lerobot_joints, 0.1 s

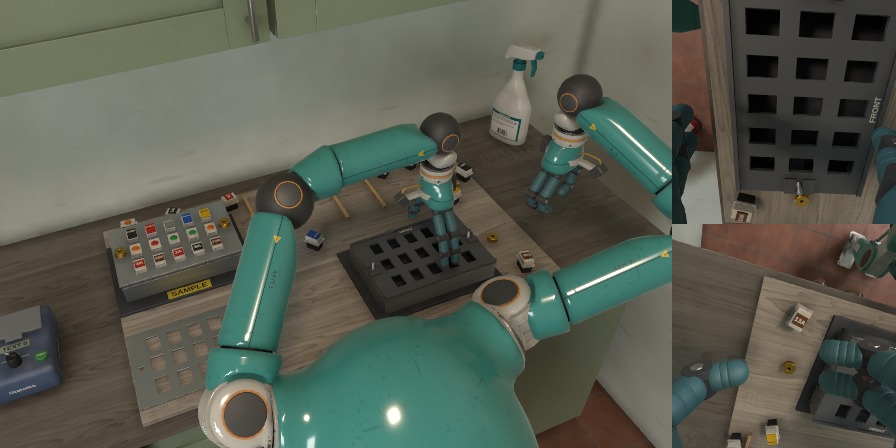R joints 102 135 -44 114 -52 112 90, 271 -456 1093, 0 1 -100, -32 95 0, 46, tips 0 -32 130, 12 31 130, -12 31 130. L joints 158 8 -83 63 -52 92 89, 335 -229 1043, -1 0 -100, 100 0 -1, 126, tips 0 76 146, 12 -74 147, -12 -74 147. Torso joints 367. Base. Camera -437 275 1880, 70 -28 -66, -39 -92 -3
{"right_j1.pos": 102.5, "right_j2.pos": 135.2, "right_j3.pos": -44.2, "right_j4.pos": 113.7, "right_j5.pos": -52.2, "right_j6.pos": 112.3, "right_j7.pos": 89.8, "right_grip.pos": 36, "right_thumb_x.pos": 0.0, "right_thumb_y.pos": -32.1, "right_thumb_z.pos": 129.6, "right_index_x.pos": 11.5, "right_index_y.pos": 30.8, "right_index_z.pos": 130.5, "right_middle_x.pos": -11.5, "right_middle_y.pos": 30.9, "right_middle_z.pos": 130.5, "left_j1.pos": 157.9, "left_j2.pos": 7.7, "left_j3.pos": -82.5, "left_j4.pos": 62.8, "left_j5.pos": -52.0, "left_j6.pos": 91.7, "left_j7.pos": 88.7, "left_grip.pos": 100, "left_thumb_x.pos": 0.0, "left_thumb_y.pos": 75.6, "left_thumb_z.pos": 145.8, "left_index_x.pos": 11.5, "left_index_y.pos": -74.0, "left_index_z.pos": 147.0, "left_middle_x.pos": -11.5, "left_middle_y.pos": -73.7, "left_middle_z.pos": 146.9, "t1.pos": 367.0, "forward.pos": 0.0, "left.pos": 0.0, "turn_left.pos": 0.0}

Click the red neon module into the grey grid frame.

{"right_j1.pos": 102.5, "right_j2.pos": 135.2, "right_j3.pos": -44.2, "right_j4.pos": 113.7, "right_j5.pos": -52.2, "right_j6.pos": 112.3, "right_j7.pos": 89.7, "right_grip.pos": 36, "right_thumb_x.pos": 0.0, "right_thumb_y.pos": -31.8, "right_thumb_z.pos": 129.1, "right_index_x.pos": 11.5, "right_index_y.pos": 30.7, "right_index_z.pos": 130.9, "right_middle_x.pos": -11.5, "right_middle_y.pos": 30.7, "right_middle_z.pos": 130.9, "left_j1.pos": 158.9, "left_j2.pos": 7.4, "left_j3.pos": -81.9, "left_j4.pos": 60.5, "left_j5.pos": -51.3, "left_j6.pos": 93.7, "left_j7.pos": 87.7, "left_grip.pos": 100, "left_thumb_x.pos": 0.0, "left_thumb_y.pos": 76.0, "left_thumb_z.pos": 145.9, "left_index_x.pos": 11.5, "left_index_y.pos": -73.9, "left_index_z.pos": 147.1, "left_middle_x.pos": -11.5, "left_middle_y.pos": -73.6, "left_middle_z.pos": 147.0, "t1.pos": 366.9, "forward.pos": 0.0, "left.pos": 0.0, "turn_left.pos": 0.0}
